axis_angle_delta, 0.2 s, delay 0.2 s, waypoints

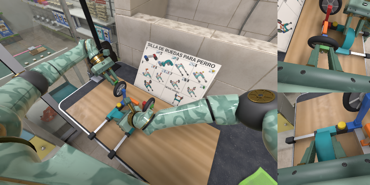R 351 221 87, 18 75 -64, 97 -24 0, 39. L 495 316 161, -18 -70 -69, -97 25 0, 23. Base. Head 22 50. Camera 134 29 598, 59 24 -77, 38 -93 0

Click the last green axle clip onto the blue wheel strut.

right position: 0.0 0.0 0.0; rotation: -0.41 0.90 0.15 0.4; gripper: 2.9
left position: -0.1 -0.3 -0.9; rotation: 1.00 -0.05 0.00 1.1; gripper: 0.0
base: 0.0 0.0 0.0
head: -0.2 0.0
